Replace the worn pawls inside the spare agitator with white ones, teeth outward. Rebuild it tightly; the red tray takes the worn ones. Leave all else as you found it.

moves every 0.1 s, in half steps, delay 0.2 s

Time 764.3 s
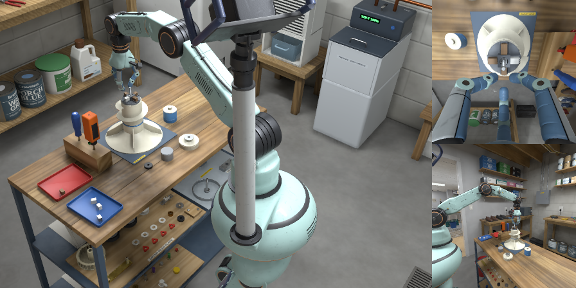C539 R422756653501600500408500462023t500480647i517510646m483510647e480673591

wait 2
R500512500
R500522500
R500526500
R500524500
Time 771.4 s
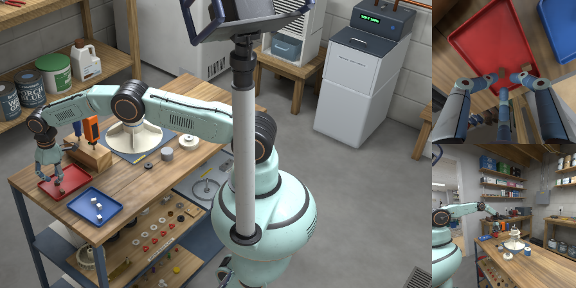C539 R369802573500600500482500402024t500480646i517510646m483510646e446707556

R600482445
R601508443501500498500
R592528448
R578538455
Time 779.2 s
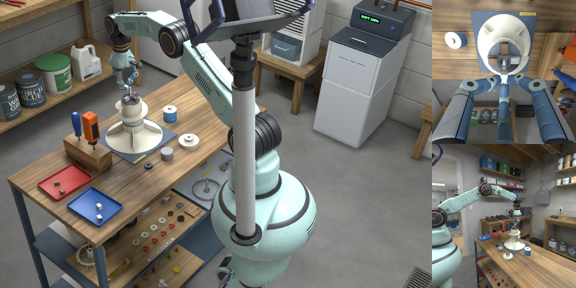C539 R422756653500600500408500461006t500487646i511507645m493504644e480673591

hold
hold
Rt501508496i493491495
hold
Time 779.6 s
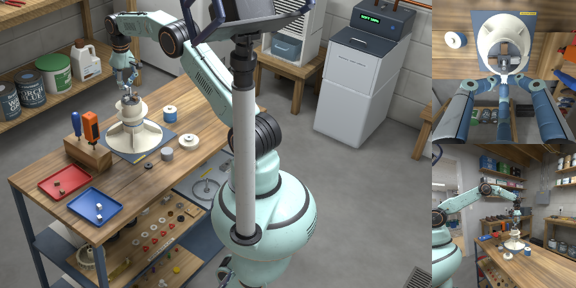C539 R422756653500600500408500461007t500487646i512507646m493504644e480673591

hold
R497510501496498494500
R496520500494496489500
R496524500495496491500
R498520499
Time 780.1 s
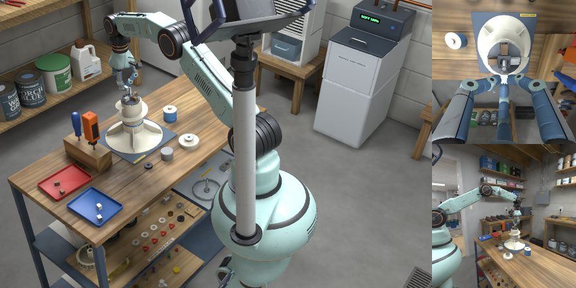C539 R421758653503600498408502460007t500487646i512507646m493504644e479675592

R503516499
R503514499
R502514501
R500512500
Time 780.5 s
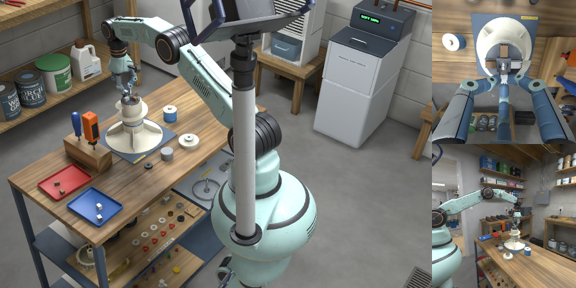C539 R421762653506600497409504459007t500487646i512507646m493504644e477680594

R500508500
hold
Rt501509495i492491494
hold
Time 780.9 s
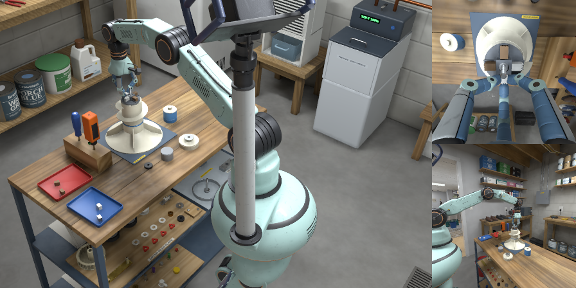C539 R421764653506600497409504459007t500487646i512507646m493504644e477680594

Rt501507497i494493496
Rt500502499i498497499
Rt500499500i501500500m499501500
Rt500497500i503501500m497502500
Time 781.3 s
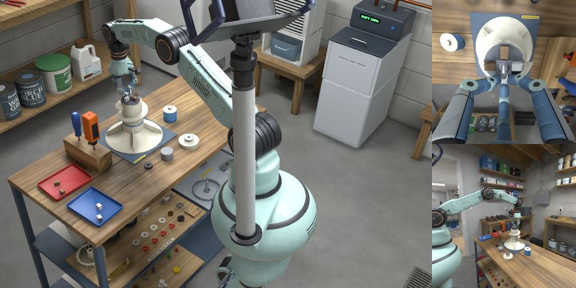C539 R421764653506600497409504459007t500487646i511507646m493504644e477680594

Rt500496500i504502500m496503500
hold
Rm496502501
Rt500498500i502501500m495502502
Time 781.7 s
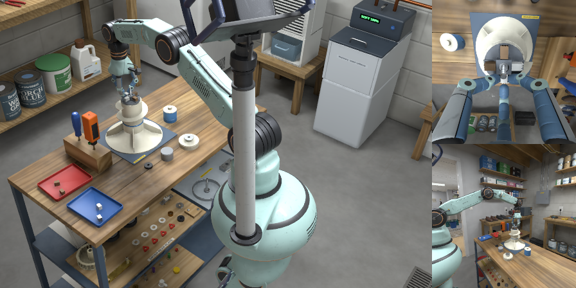C539 R421764653506600497409504459014t500483646i514509646m490506644e477680594

R500498500m495502502
R500486500i501500501m496502502
R501476503500504500500
R508474512500528500500m498501501
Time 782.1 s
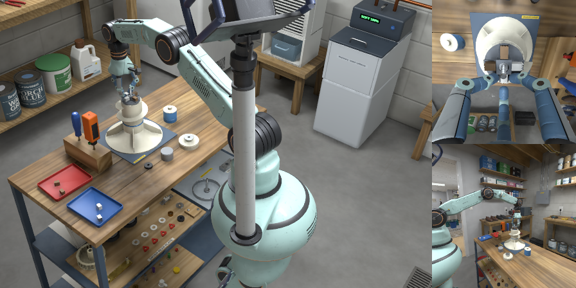C539 R421763653506600497409504459021t500481646i516510646m485508645e477680594

R514480519502554501500
R515486520503578503500
R515490515503592503500
R518494510502598501500
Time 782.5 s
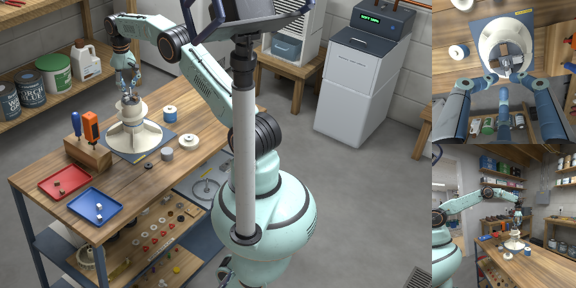C539 R423758656504600497401504487023t500481646i517510647m483509647e478679594

R518494503504600502500
R520494498504600502500
R523494492504596500500
R524498489503576499500
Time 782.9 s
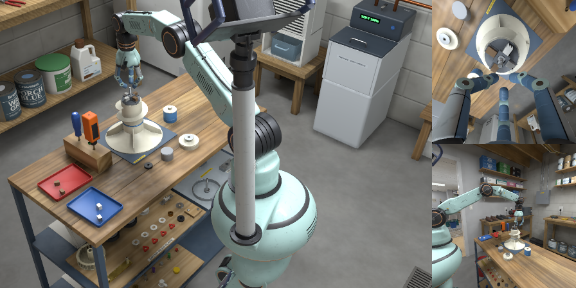C539 R427757657500600498419501558023t500481646i517510647m483509647e482674594

R523498486503554499500
R515498491500528500500
R504498495500508500500
hold
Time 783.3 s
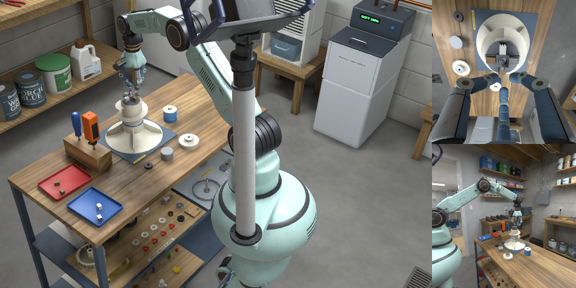C539 R432756655500600500458500591023t500481646i517510647m483509647e485667591

hold
hold
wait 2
R500512500
R502522501
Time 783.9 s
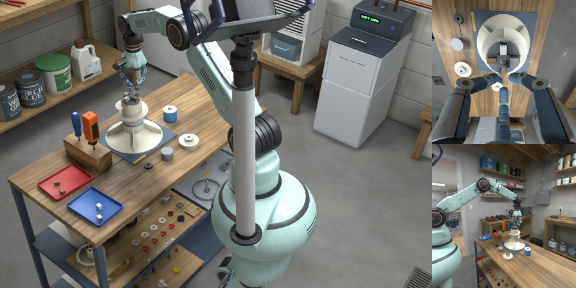C539 R432756655500600500459500591023t500481646i517510647m483509647e485666591

R502526501
R500524500
R500522500
R500518500
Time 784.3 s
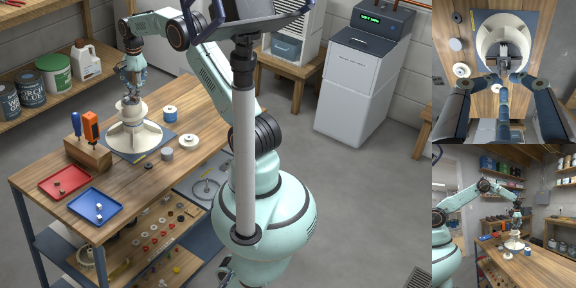C539 R432760655500600500459500591023t500481646i517510647m483509647e485667592

R500510500
R500504500
Rt500504501i495497500m504498500
hold
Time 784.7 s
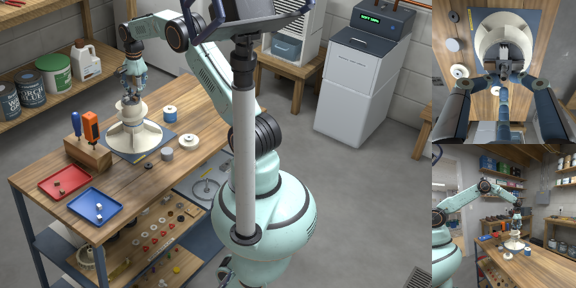C539 R432764655500600500459500591023t500481646i517510647m483509647e484669592

Rt500505500m504498500
Rt500503498i495498498m504498498
Rt500507497i491495495m509495496
Rt500509496i487492493m512493494
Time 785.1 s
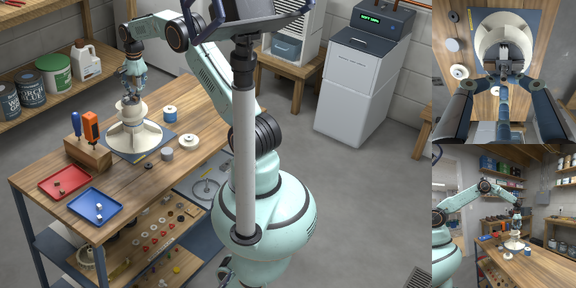C539 R432764655500600500459500591015t500484647i513507647m486508647e484669592

Rt500509496i488491493m510494494
Ri489491493m506496496
Rt500504498i495494496m501500499
Rt500503499i496494497m499501501
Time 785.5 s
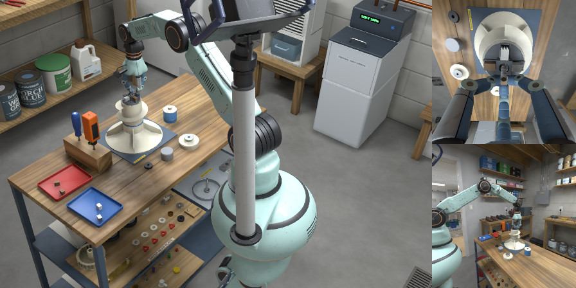C539 R432764655500600500459500591007t500487646i510508646m493504644e484669592

hold
R500498500m501500500
R500486500i497494497
R500468500i497494498m500500499
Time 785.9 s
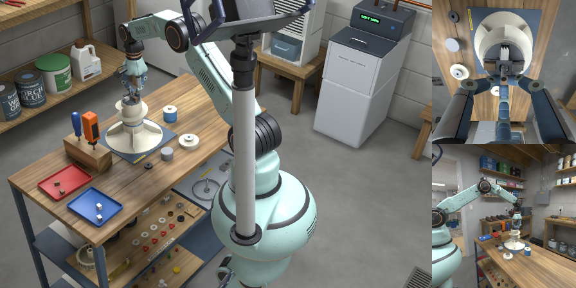C539 R432764655500600500459500591008t500486646i511507646m492505644e484669592

R501446498t500503499i498495498
R498428495t500504498i496494497m501500499
R487416479t500507497i492492495m505497498
R474412458498498499500t500508496m506497497
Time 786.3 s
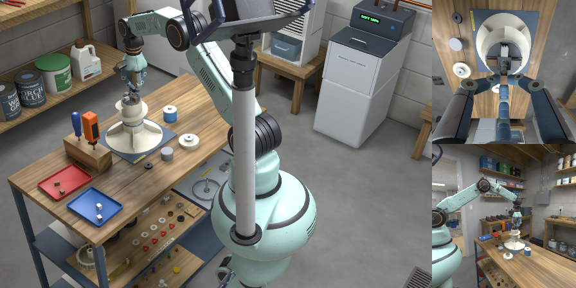C539 R432757655500600500459500591008t500485647i511507646m492505644e485666591

R459424434498492499500t500509496i491492494
R447442416500486500500i490491494m506497497
R443452410500480500500t500510495i489490493m506496496
R441452409498474499500t500507497i493492496m502498499
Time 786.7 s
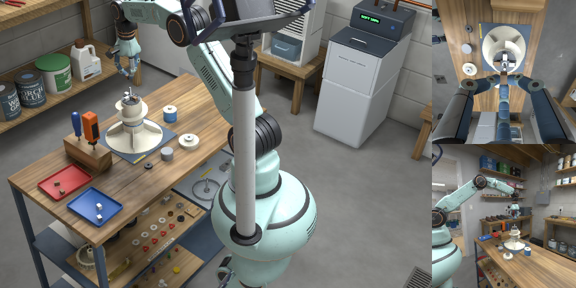C539 R427739646500600500456500590007t500486646i511506646m494504643e486659584

R443454410498470499500i493492495m503498498
R443454410500470500500m502498499
R441452409500470500500i493492495
R441454409498468499500
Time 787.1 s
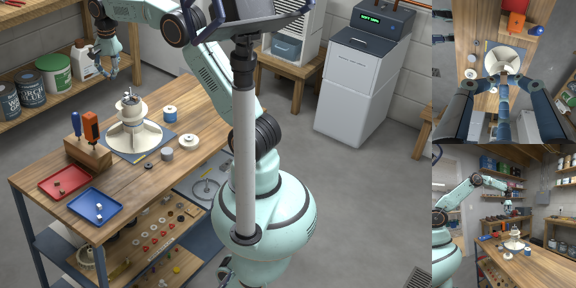C539 R414728626500600500440500580007t500486646i511506646m494504643e483654573

R439466408498466499500m504498498
R439482408497462501500t500509496i492491494m505497497
R443516410497456501500t500508496i493491495m504498497
R450552419500452500500i494492495m503498498
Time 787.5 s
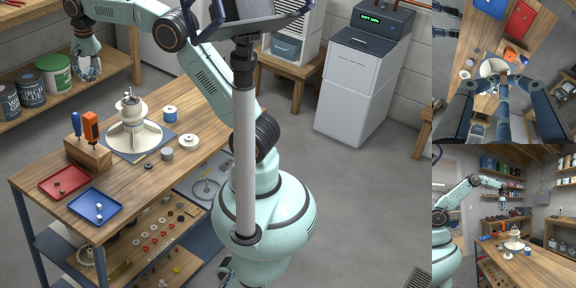C539 R401719606500600500422500563007t500486646i511506646m493504643e478654564

R462584442500456500500i494492496
R476602466499460502500t500507497
R486614481499464502500t500508496i492491495m504497498
R491616490499468502500t500509496i491490494m505497497
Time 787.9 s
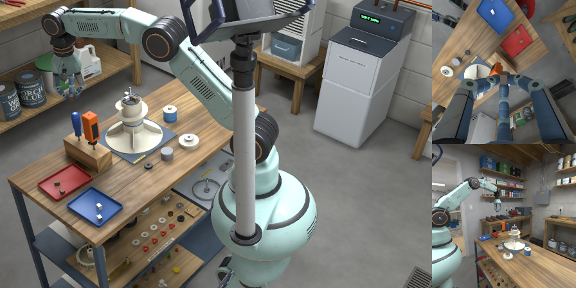C539 R390728588501600500406501534006t500486646i511506646m494504643e471657558

R493618491500470500500t500510495i489489493m507496496
R493616491500470500500
R495616491499470502500m506496496
R494616493499470502500
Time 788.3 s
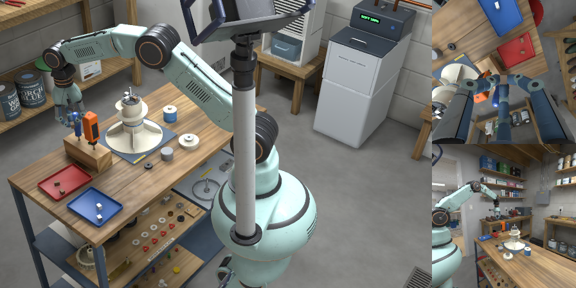C539 R388754585501600500400501508006t500486646i511506646m494503643e466664558

R492616492500474500500
R493616491502478501500
R495606491501486503500
R496594494499492502500
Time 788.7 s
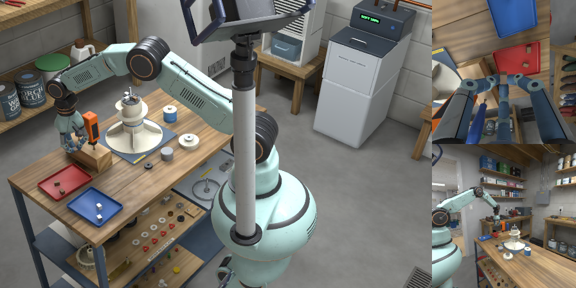C539 R387780583501600499401501486006t500486646i511506646m494503643e459675560

R495570496
R497546497
R499522497t500509496i492490494m504498498
Rt500508496i494492495m501499499
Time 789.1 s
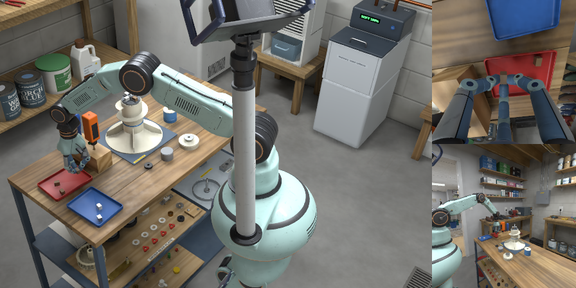C539 R386801582501600499402501478006t500486646i511506646m494503643e453687561

hold
hold
hold
R500514500
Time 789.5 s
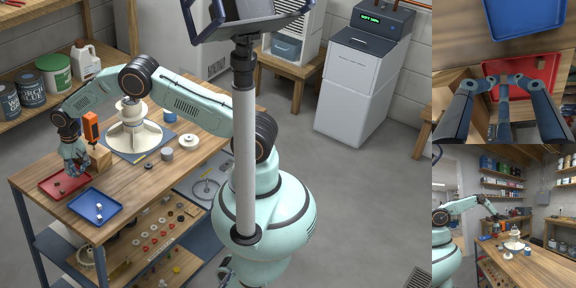C539 R385804581500600500402500478007t500486646i511506646m494504643e452689561

R503528499
R503532499
R501528498t500506498i495494497
R500516500t500502499i498498499m501499500
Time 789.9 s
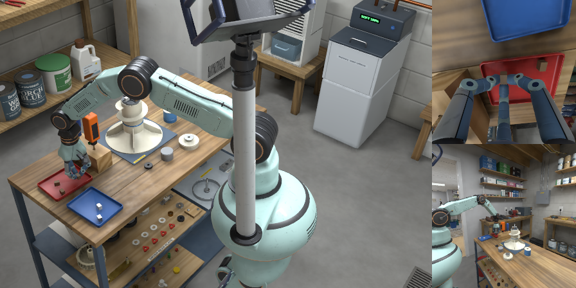C539 R386807581500600500402500478007t500486646i511506646m494504643e452691561

Rt500499500i501501500m499501500
Rt500497500i503501500m497502500
Rt500496500i504502500m496503500
Rm496502500
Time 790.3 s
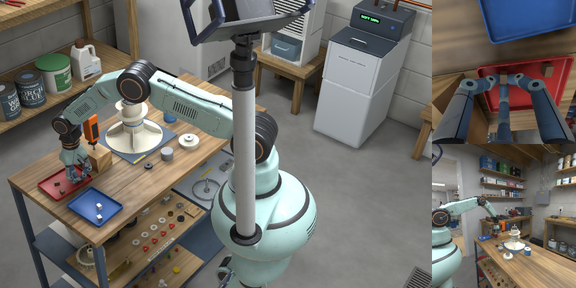C539 R386811581500600500402500478008t500485647i512507647m493504644e451693561

Ri503502500m496502501
Rm495503502
Rt500499500m495503503
Ri501501500m496502502
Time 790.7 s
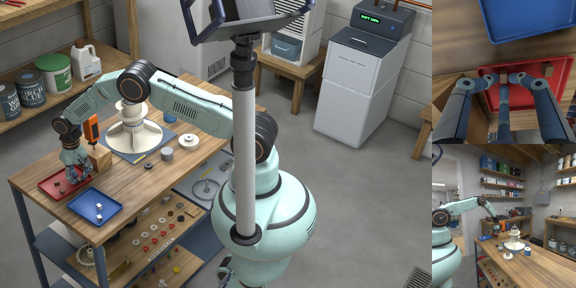C539 R386811581500600500402500478017t500481647i516509647m489506643e451693561

Rm497502501
hold
hold
R500486500
R502468496
